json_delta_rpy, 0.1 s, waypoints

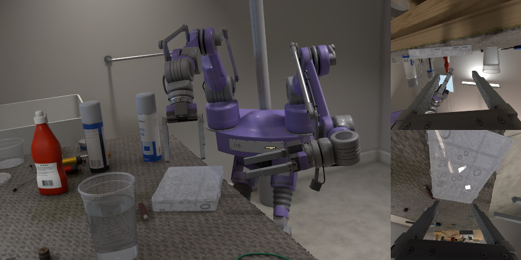R 714 37 114, 48 23 -84, -42 91 1, 80. L 680 200 84, 38 -91 -14, 92 39 -1, 80. Camera 1642 538 488, -86 -43 -28, -42 90 -8

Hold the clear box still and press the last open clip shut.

{"done": true}
